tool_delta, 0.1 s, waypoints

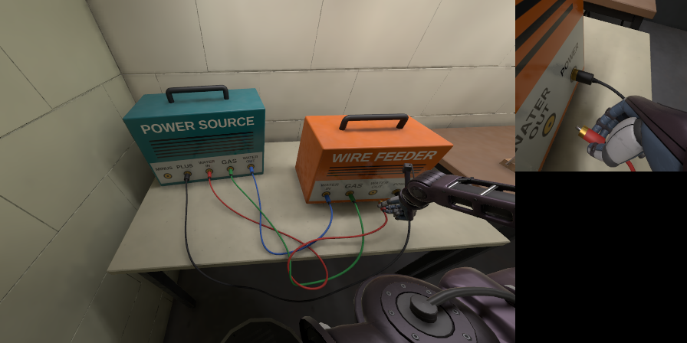R 437 500 350, -38 83 41, 87 47 -15, 10, tips 13 28 104, 19 51 105, 6 50 105, -9 35 48, -18 34 43. Base. Head -24 43. Camera 1363, 0 68 73, 100 0 0

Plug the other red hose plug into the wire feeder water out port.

R508501502505498486490t502519493i499491497m499490495r501499501l501499501 B500500500 E500501
